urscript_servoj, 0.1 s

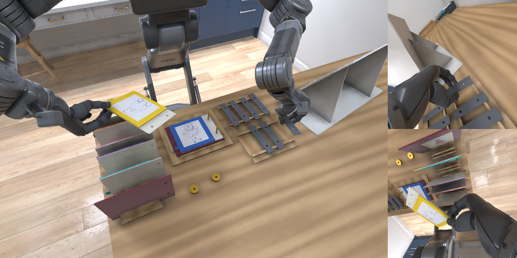R joints 78 46 -72 61 -71 107 -112, 468 -269 190, -62 71 -34, 22 -26 -94, 0, tips 15 40 124, 23 54 125, 8 53 125, -10 43 55, -22 42 51. L joints 68 22 -74 67 38 -113 128, 554 245 63, 0 2 -100, 2 -100 -2, 20, tips 15 -30 124, 24 -64 125, 6 -65 125, -10 -40 61, -20 -37 57. Torso joints 324. Base. Camera 870 -165 556, -59 18 -79, 30 96 0
servoj([1.3611, 0.7964, -1.2650, 1.0728, -1.2475, 1.8620, -1.9487]) # right
rq_move(255) # right
set_thumb([0.015, 0.040, 0.124]) # right
set_index([0.023, 0.054, 0.125]) # right
set_middle([0.008, 0.053, 0.125]) # right
set_ring([-0.010, 0.043, 0.055]) # right
set_little([-0.022, 0.042, 0.051]) # right
servoj([1.1846, 0.3786, -1.2968, 1.1629, 0.6695, -1.9711, 2.2401]) # left
rq_move(203) # left
set_thumb([0.015, -0.030, 0.124]) # left
set_index([0.024, -0.064, 0.125]) # left
set_middle([0.006, -0.065, 0.125]) # left
set_ring([-0.010, -0.040, 0.061]) # left
set_little([-0.020, -0.037, 0.057]) # left
set_torso([0.324])
set_base([0.000, 0.000, 0.0000])

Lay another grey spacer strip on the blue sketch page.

servoj([1.3612, 0.7962, -1.2650, 1.0719, -1.2476, 1.8622, -1.9491]) # right
set_thumb([0.018, 0.065, 0.113]) # right
set_index([0.021, 0.044, 0.121]) # right
set_middle([0.005, 0.041, 0.119]) # right
set_little([-0.022, 0.042, 0.050]) # right
servoj([1.2095, 0.4396, -1.3467, 1.3132, 0.6628, -1.9169, 2.1159]) # left
rq_move(243) # left
set_thumb([0.016, -0.041, 0.121]) # left
set_index([0.023, -0.058, 0.124]) # left
set_middle([0.006, -0.060, 0.123]) # left
set_ring([-0.010, -0.040, 0.062]) # left
set_little([-0.019, -0.038, 0.056]) # left
set_base([0.000, 0.000, 0.0006])
